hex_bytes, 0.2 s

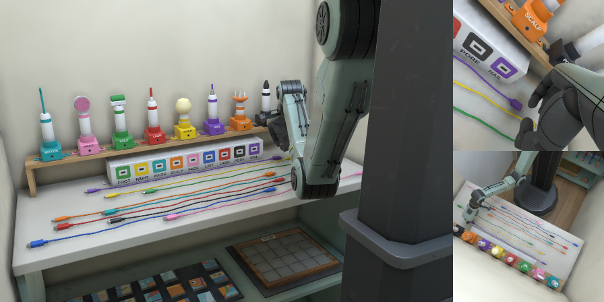R 185 478 1306, 21 97 7, -26 -1 97, 10, tips 23 35 128, 24 77 130, 8 52 89, -13 48 79. Base. Camera 533, -1 35 94, 100 2 0

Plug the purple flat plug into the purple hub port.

7A586D8778057A9792E2D800800800800800800800800800800800800800800800
